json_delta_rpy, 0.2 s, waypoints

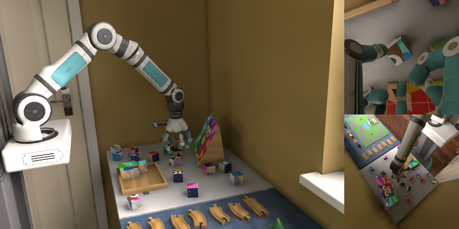R 619 153 81, 0 0 -100, 95 31 0, 51, tips 0 -47 146, 26 -8 108, 16 21 147, -16 21 147, -25 -8 108. Base. Camera 258 -1185 631, 24 93 -27, 96 -26 -6

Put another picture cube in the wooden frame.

{"arm": {"position": {"x": -0.7, "y": 1.0, "z": -2.6}, "rotation": {"roll": 0.0, "pitch": 0.1, "yaw": 0.0}, "thumb": {"thumb_x": 0.0, "thumb_y": -0.2, "thumb_z": 0.7}, "index": {"index_x": 0.1, "index_y": 0.0, "index_z": -0.1}, "middle": {"middle_x": 0.0, "middle_y": -0.1, "middle_z": 0.0}, "ring": {"ring_x": 0.3, "ring_y": 0.5, "ring_z": -0.3}, "little": {"little_x": -0.1, "little_y": 0.0, "little_z": -0.1}}, "base": {"forward": -0.1, "left": -0.2, "turn_left": 0.0}}
